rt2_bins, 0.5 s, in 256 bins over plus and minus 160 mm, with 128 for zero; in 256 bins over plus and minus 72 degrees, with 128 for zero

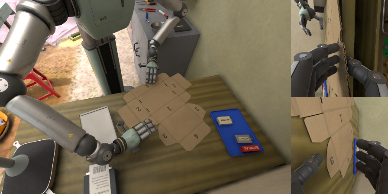R 590 -183 65, 12 92 -38, 15 36 92, 58, tips 0 -39 145, 23 37 146, 0 37 147, -23 37 147. L 348 71 14, 63 -73 -26, -18 18 -97, 2, tips 0 13 145, 23 -10 146, 0 -7 147, -23 -10 146. Base. Camera 732 -359 674, -40 40 -82, 69 73 2

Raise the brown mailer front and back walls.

0 128 128 128 128 128 128 137 128 128 128 128 128 128 128 128 128 128 128 128 136 127 187 116 140 130 255 128 121 124 128 132 126 128 132 126 128 133 126 128 128 128
